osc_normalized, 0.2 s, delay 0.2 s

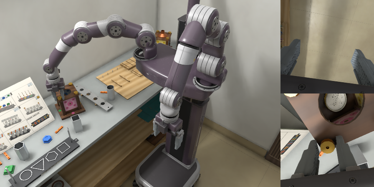R 439 -535 162, 0 1 -100, -82 57 0, 33. L 389 207 332, 0 0 -100, 0 100 0, 94. Base. Camera 928 544 1108, -57 -51 -65, -66 75 -1

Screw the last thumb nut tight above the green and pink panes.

[-0.003, -0.002, -0.004, 0.003, 0.003, 0.702, 0.29, 0.000, 0.000, 0.000, 0.000, 0.000, 0.000, -1.00, 0.000, 0.000, 0.000]
